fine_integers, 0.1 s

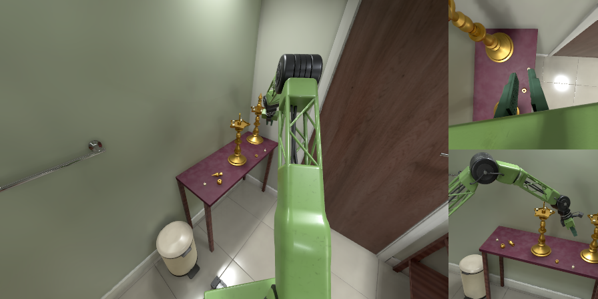R 1047 -319 965, 40 -26 -88, -55 -84 0, 20. Base. Head -9 35. Camera 27 182 1504, 81 -12 -58, -15 -99 0
104733,-31928,96484,27997,-8351,7062,1974,0,0,0,-1497,6192

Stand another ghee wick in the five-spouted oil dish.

105228,-32365,90997,28327,-8302,6287,1974,-5,-6,-1,-1479,6198
